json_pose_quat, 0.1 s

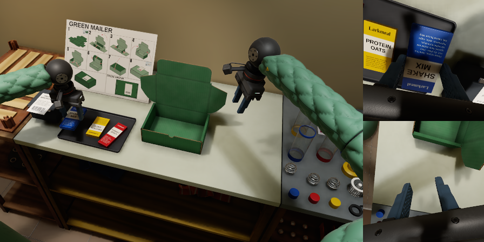R 812 -233 242, -1 17 -98, 87 48 8, 40. L 729 380 70, 0 0 -100, -10 100 -1, 58. Base. Camera 44 -240 896, 68 18 -71, 29 -96 4
{"right": {"position": [0.812, -0.233, 0.242], "rotation": [0.048, -0.502, -0.860, -0.073], "gripper": 0.040}, "left": {"position": [0.729, 0.380, 0.070], "rotation": [0.001, -0.049, 0.999, -0.002], "gripper": 0.058}, "base": [0.000, 0.000, 0.000]}

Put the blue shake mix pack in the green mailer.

{"right": {"position": [0.811, -0.233, 0.243]}, "left": {"position": [0.736, 0.346, 0.116], "rotation": [0.000, -0.044, 0.999, -0.001], "gripper": 0.057}, "base": [0.000, 0.000, -0.001]}
